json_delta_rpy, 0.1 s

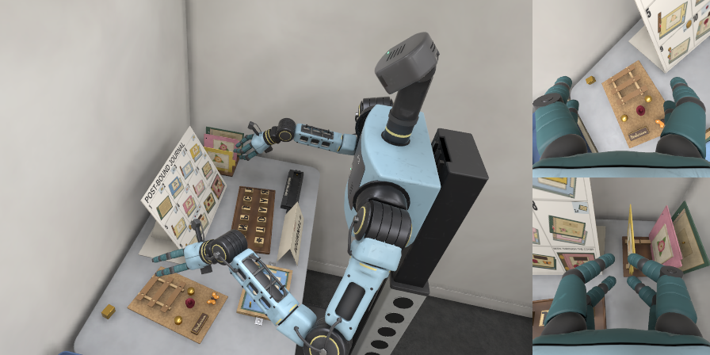R 511 -396 157, 77 -4 -64, -1 -100 6, 16, tips 19 -16 131, 19 16 131, -19 16 131, -19 -16 131. L 535 196 195, 66 -22 -72, -60 -73 -33, 112, tips 19 71 128, 19 -72 128, -19 -71 128, -19 72 128. Base. Camera 254 830 1083, 9 -76 -64, -98 -19 9

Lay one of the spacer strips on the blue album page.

{"left": {"position": {"x": 6.4, "y": 2.5, "z": -22.9}, "rotation": {"roll": -4.5, "pitch": 0.3, "yaw": 4.2}}}
